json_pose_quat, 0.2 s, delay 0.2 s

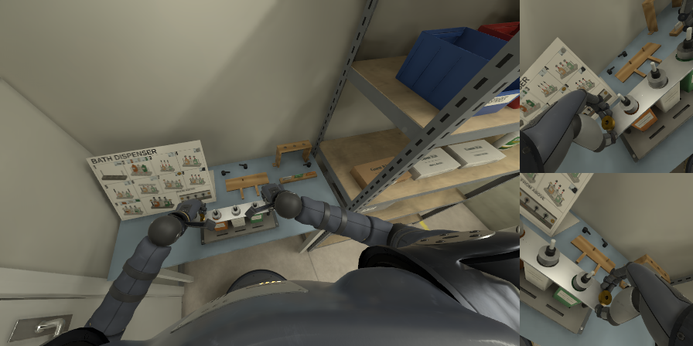R 396 -118 139, 0 -1 -100, 100 5 0, 31, tips 16 24 124, 23 69 125, 7 71 126, -10 41 59, -22 41 54. L 398 141 139, 0 -1 -100, -98 19 0, 29, tips 16 -25 124, 24 -68 125, 6 -70 125, -10 -42 58, -22 -40 53. Base. Camera 119 -18 763, 56 -13 -82, -23 -97 0
{"right": {"position": [0.396, -0.118, 0.139], "rotation": [0.002, 0.688, 0.726, -0.004], "gripper": 0.031, "thumb": [0.016, 0.024, 0.124], "index": [0.023, 0.069, 0.125], "middle": [0.007, 0.071, 0.126], "ring": [-0.010, 0.041, 0.059], "little": [-0.022, 0.041, 0.054]}, "left": {"position": [0.398, 0.141, 0.139], "rotation": [0.003, 0.635, -0.773, 0.003], "gripper": 0.029, "thumb": [0.016, -0.025, 0.124], "index": [0.024, -0.068, 0.125], "middle": [0.006, -0.070, 0.125], "ring": [-0.010, -0.042, 0.058], "little": [-0.022, -0.040, 0.053]}, "base": [0.000, 0.000, 0.000]}

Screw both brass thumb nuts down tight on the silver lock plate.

{"right": {"position": [0.397, -0.119, 0.140], "rotation": [-0.002, 0.382, 0.924, -0.002], "gripper": 0.021, "thumb": [0.015, 0.029, 0.124], "index": [0.023, 0.065, 0.125], "middle": [0.007, 0.064, 0.125], "ring": [-0.010, 0.040, 0.066], "little": [-0.021, 0.039, 0.060]}, "left": {"position": [0.399, 0.142, 0.139], "rotation": [0.004, 0.871, -0.491, 0.001], "gripper": 0.020, "thumb": [0.015, -0.030, 0.124], "index": [0.024, -0.064, 0.125], "middle": [0.006, -0.065, 0.125], "ring": [-0.010, -0.040, 0.067], "little": [-0.021, -0.039, 0.060]}}
